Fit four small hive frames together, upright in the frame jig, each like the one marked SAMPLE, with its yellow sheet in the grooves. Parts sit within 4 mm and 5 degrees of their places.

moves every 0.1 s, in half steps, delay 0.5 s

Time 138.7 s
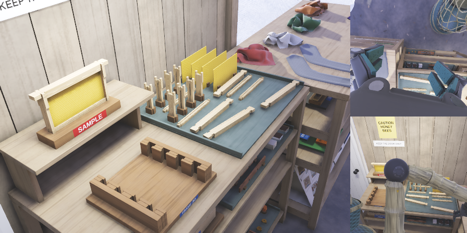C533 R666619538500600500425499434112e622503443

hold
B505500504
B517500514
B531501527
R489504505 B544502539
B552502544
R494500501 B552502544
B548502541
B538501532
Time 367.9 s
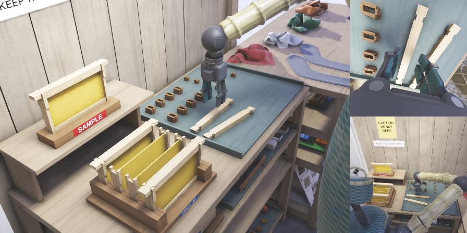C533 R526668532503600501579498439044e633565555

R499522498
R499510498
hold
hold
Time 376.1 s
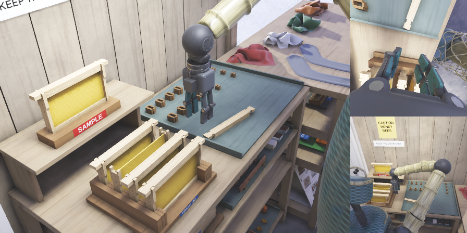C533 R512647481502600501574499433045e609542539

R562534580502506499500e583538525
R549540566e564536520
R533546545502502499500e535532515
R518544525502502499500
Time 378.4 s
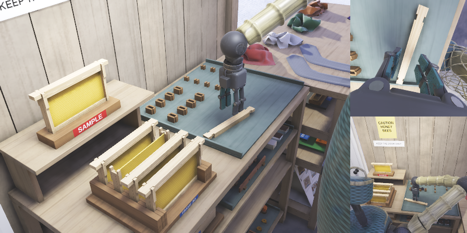C533 R540667517502600501568499426045e643559552

R502544499e484518509
R502534499500500500500
R499522498
R497510499
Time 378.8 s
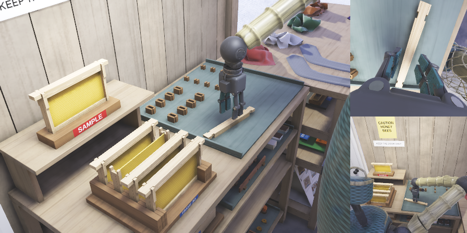C533 R540673517503600502568499426045e640562553

hold
hold
R502498499500500500460
R500498500500500500460
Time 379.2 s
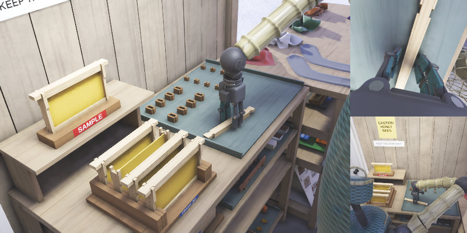C533 R540681517503600501568499426045e636564555

R500500500500500500460
R499500498500500500474
hold
hold
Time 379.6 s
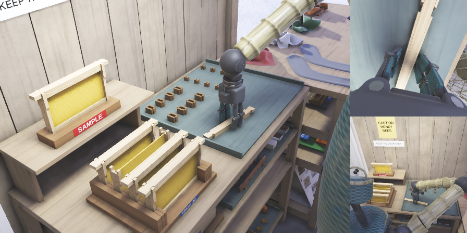C533 R540682517503600501568499426043e636565555

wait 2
R500488500
R499470498
R498444496e523482492
R496422495e526476489
R491406491e521466484
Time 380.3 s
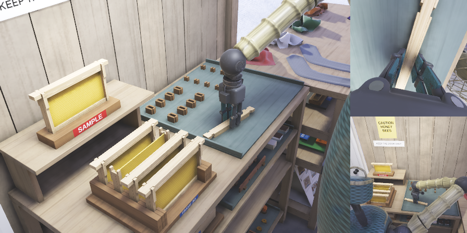C533 R540682517503600501568499426025e636564555

R481400482500498500500e511458480
R469404470e488456477
R457412458499496498500e467454475
R445438444499496498500e438454473
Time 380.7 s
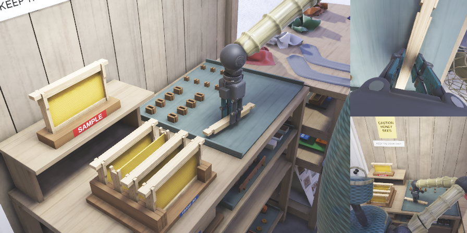C533 R540673517502600501568499426025e641561553

R431458432500494500500e417458471
R425474428500494500500e406466471
R423480425498494501500e405472468
R425484424498494501500e407476467
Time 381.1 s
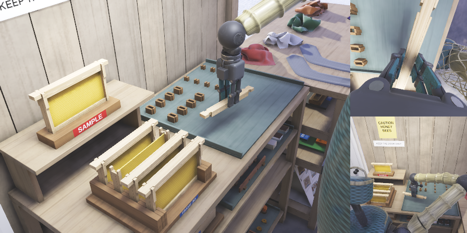C533 R535652512502600501569500427025e639551548

R425484424499494503500e410480463
R423484425499494503500e411482461
R424484426500494500500e412488458
R424484426500494500500e413490456
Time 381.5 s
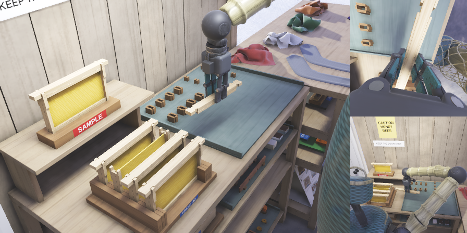C533 R520643498503600502572499430025e620543541

R423484425499494503500e416492454
R426484426499494503500e420494452
R426486426e421498450
R424488426501496502500e420502448
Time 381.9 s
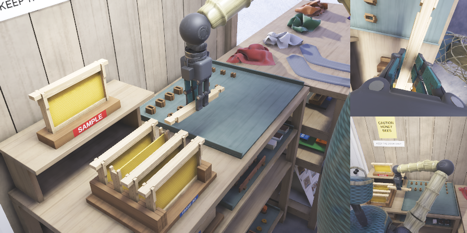C533 R504640482503600502575499434025e599539532

R423492425498494501500
R427500429498494501500
R435508437499494503500e433514451
R456524456e449520468
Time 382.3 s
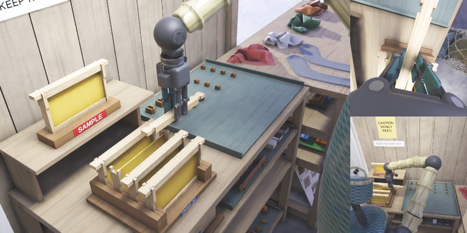C533 R488637465503600502578499437025e581537521

R477538477501498502500e467520484
R493534494
R498526501
R500514500
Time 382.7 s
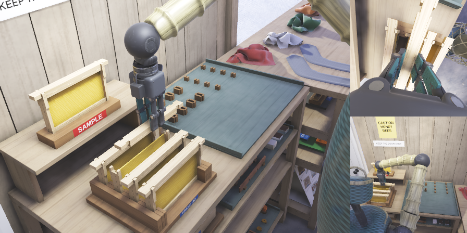C533 R471636449503600501580499440025e564539509

R500506500
hold
hold
hold
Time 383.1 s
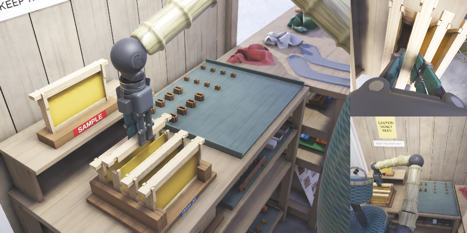C533 R467642445502600502581499441025e559543507

hold
R502500499
hold
hold
hold
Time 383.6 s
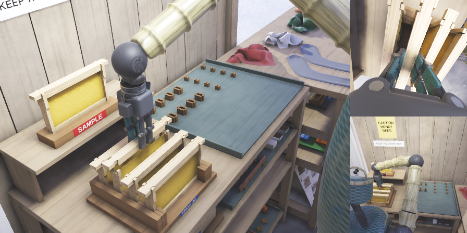C533 R467644445502600502581500441025e559543507

R500502500
R501506502
R501510502
R500512500
R499514498
R501516497
R502518499
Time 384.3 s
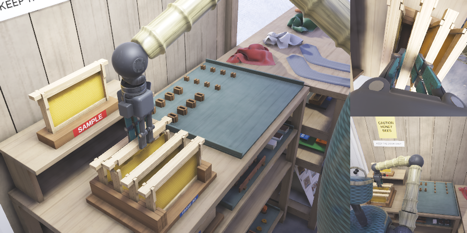C533 R467644445502600502581500441025e559543507

R500520500
R500518500
R500514500
R500508500
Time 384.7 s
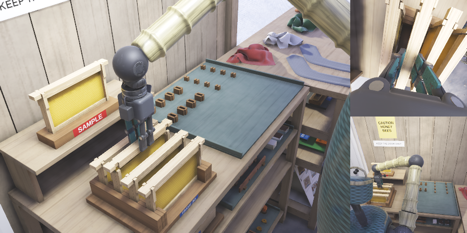C533 R467647445502600502581500441025e558544507

Re499508507
hold
hold
R500504500500500500519
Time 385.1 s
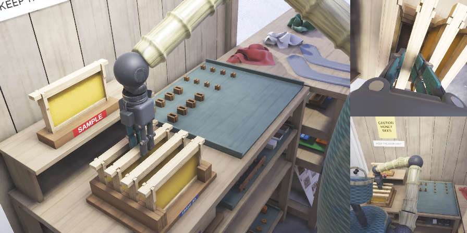C533 R467651445502600502581500441025e557545507

hold
hold
hold
R501496497
